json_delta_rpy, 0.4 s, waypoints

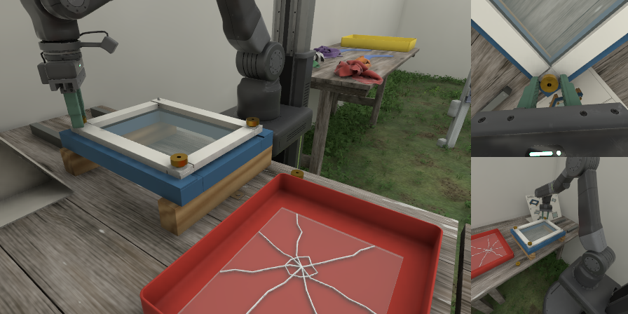R 610 -109 117, 0 0 -100, 60 80 0, 34. Base. Camera 904 496 336, -73 -51 -46, -58 82 1

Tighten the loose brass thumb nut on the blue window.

{"arm": {"position": {"x": -0.4, "y": 0.6, "z": 0.7}, "rotation": {"roll": -0.4, "pitch": -0.1, "yaw": 17.9}, "grip": 0.00}, "base": {"forward": 0.0, "left": 0.1, "turn_left": 0.0}}
